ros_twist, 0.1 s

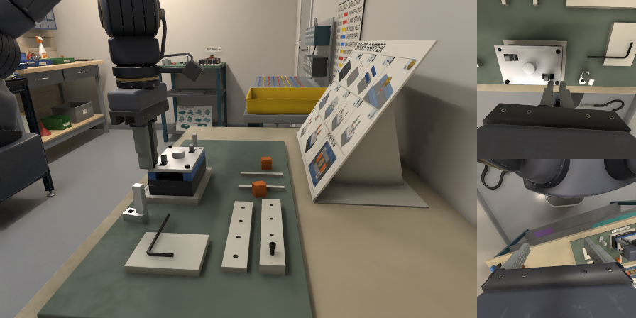R 273 -121 320, 0 0 -100, 0 100 0, 110. L 398 202 83, 0 0 -100, 16 -99 0, 12. Base. Camera 693 -208 266, -29 89 -36, 95 31 -1

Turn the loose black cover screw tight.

right_twist: {linear: {x: 0.000, y: 0.000, z: 0.000}, angular: {x: 0.00, y: 0.00, z: 0.00}}
right_gripper: {position: 0.110}
left_twist: {linear: {x: 0.003, y: -0.010, z: 0.002}, angular: {x: 0.00, y: 0.00, z: 1.04}}
left_gripper: {position: 0.012}
cmd_vel: {linear: {x: 0.000, y: 0.000}, angular: {z: 0.00}}
